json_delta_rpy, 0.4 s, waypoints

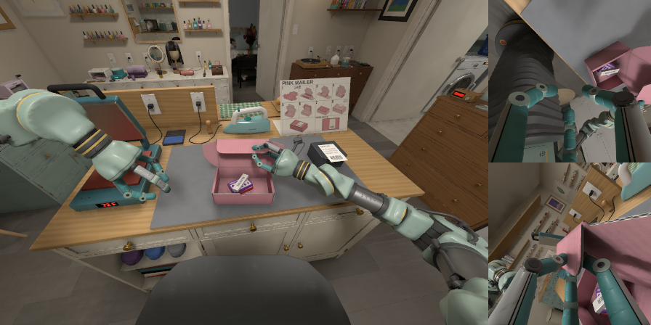R 548 -48 1044, 58 82 0, 1 0 -100, 0, tips 0 -10 146, 6 1 144, -3 5 145. L 379 217 1062, 0 -50 -86, 100 0 0, 44, tips 0 30 146, 26 -15 147, -26 -15 147. Base. Head -1 43. Camera 106 -1 1403, 73 -1 -68, -2 -100 0

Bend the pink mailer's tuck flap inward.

{"right": {"position": {"x": 6.4, "y": -0.7, "z": -14.6}, "rotation": {"roll": -0.1, "pitch": -4.2, "yaw": -0.4}, "grip": 0.29, "thumb": {"thumb_x": 0.0, "thumb_y": 31.0, "thumb_z": -22.0}, "index": {"index_x": -33.6, "index_y": -17.6, "index_z": -33.6}, "middle": {"middle_x": 31.7, "middle_y": -21.8, "middle_z": -35.1}}, "left": {"position": {"x": 0.5, "y": -0.1, "z": -0.3}, "rotation": {"roll": 0.0, "pitch": 0.1, "yaw": 0.0}, "thumb": {"thumb_x": 0.0, "thumb_y": -0.6, "thumb_z": 0.1}, "index": {"index_x": -0.2, "index_y": 0.2, "index_z": -0.4}, "middle": {"middle_x": -0.3, "middle_y": -0.1, "middle_z": 0.1}}, "base": {"forward": -0.1, "left": 0.1, "turn_left": 0.0}, "head": {"pan": -0.1, "tilt": 0.0}}
